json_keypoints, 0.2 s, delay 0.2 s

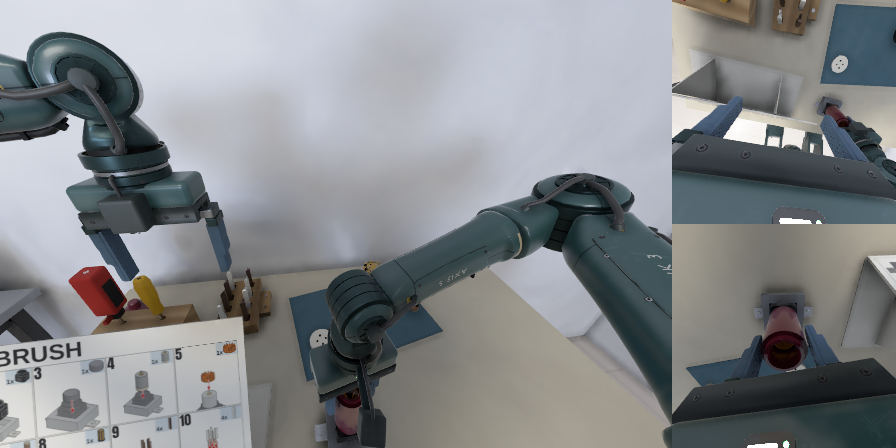R 289 -63 117, 0 1 -100, -20 98 1, 57. L 384 162 332, 0 0 -100, 0 -100 0, 110. Base. Head -9 29. Camera 119 -14 528, 86 -13 -49, -15 -99 0
{"right": {"points": [288.8, -63.7, 236.9, 297.2, -100.2, 116.6, 281.5, -24.9, 117.2]}, "left": {"points": [383.9, 162.1, 451.7, 384.1, 97.0, 331.7, 383.9, 227.0, 331.6]}, "base": [0.0, 0.0, 0.000], "head": [-0.151, 0.514]}

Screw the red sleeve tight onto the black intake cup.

{"right": {"points": [288.4, -63.2, 236.9, 315.3, -82.4, 117.0, 262.6, -42.8, 116.9]}, "left": {"points": [383.8, 162.1, 451.4, 384.1, 97.0, 331.5, 383.9, 227.0, 331.4]}, "base": [0.1, 0.0, 0.000]}
